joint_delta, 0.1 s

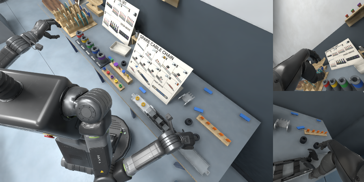R joints -44 4 79 127 37 -75 26, 11 -599 99, 11 1 -99, 23 -97 2, 95, tips 15 -9 124, 23 104 125, 6 99 125, -10 41 64, -22 40 56. L joints 26 57 -24 137 17 -53 50, 468 200 330, 68 -19 -71, -68 18 -71, 41, tips 15 -19 124, 24 -75 125, 6 -74 125, -10 -40 66, -22 -39 59. Torso joints 397. Base. Camera -117 -401 817, 45 11 -88, 17 -99 -3

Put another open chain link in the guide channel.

R500500500500500500500501t500499500i501500500m500504500r500500501l500500502 L500500500500500500500501t500500500m500499500r500500499l500500500 B500500500
